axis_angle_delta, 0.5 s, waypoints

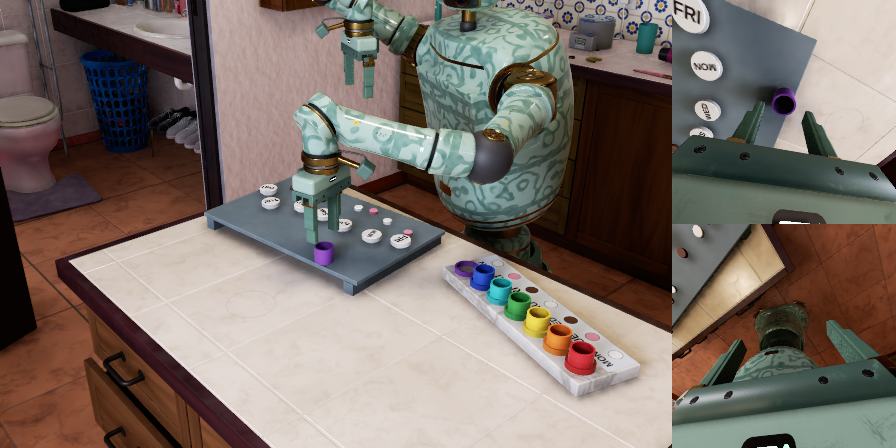R 355 -97 224, 0 0 -100, 0 -100 0, 110. L 597 348 99, -1 0 -100, 84 55 -1, 52. Base. Camera 974 1478 701, -30 -84 -44, -94 34 -1

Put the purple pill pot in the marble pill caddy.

right position: 0.0 0.0 0.0
left position: 0.0 0.0 -3.5; rotation: -0.21 -0.35 -0.91 0.1
base: 0.0 0.0 0.0
